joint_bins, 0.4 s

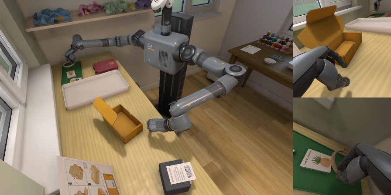R joints -17 66 29 89 50 -67 28, 417 -737 93, 0 -1 -100, 73 -69 1, 3, tips 16 33 124, 24 53 125, 6 52 123, -14 58 121. L joints 46 89 -54 105 136 -54 -34, 504 259 80, -28 -33 -90, -64 76 -7, 15, tips 17 -24 124, 25 -69 125, 6 -44 75, -13 -40 67. Torso joints 580. Base. Camera 914 560 783, -55 -47 -69, -64 77 -2

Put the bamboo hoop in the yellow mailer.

115 123 137 179 149 119 106 0 128 128 128 128 128 128 128 128 128 128 128 128 128 128 128 128 128 128 127 40 128 128 128 128 128 128 128 128 128 128 128 128 128 128 128 128
